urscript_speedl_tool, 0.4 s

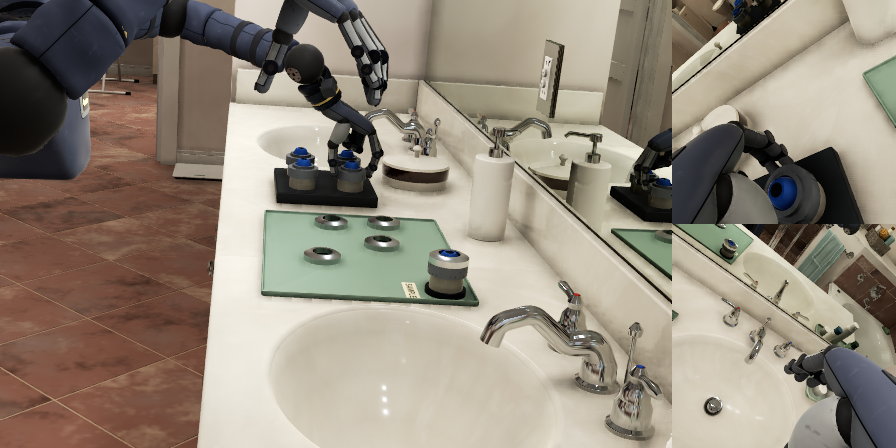R -6 162 1023, 0 100 0, 100 0 -1, 96, tips 15 -12 123, 21 106 124, 4 106 125, -13 107 122, -28 104 102. L 65 434 1777, 0 100 0, -96 0 -29, 50, tips 16 -13 125, 24 -78 125, 6 -78 125, -10 -41 59, -21 -40 53. Base. Camera 497, 2 29 96, 100 -8 0

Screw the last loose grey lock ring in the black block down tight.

speedl(in_tool([0.000, 0.000, 0.000, 0.00, 0.00, 0.00]), a=5) # right
rq_move(0) # right
set_thumb([0.000, 0.000, 0.000]) # right
set_index([0.000, 0.000, 0.000]) # right
set_middle([0.000, 0.000, 0.000]) # right
set_ring([0.000, 0.000, 0.000]) # right
set_little([0.000, 0.000, 0.000]) # right
speedl(in_tool([-0.003, 0.000, -0.001, 0.00, 0.00, 0.09]), a=5) # left
rq_move(161) # left
set_thumb([0.000, -0.010, -0.002]) # left
set_index([0.000, 0.004, 0.000]) # left
set_middle([0.000, 0.003, 0.000]) # left
set_ring([-0.001, -0.006, -0.005]) # left
set_little([-0.001, -0.002, -0.004]) # left
set_base([0.000, 0.000, 0.000])
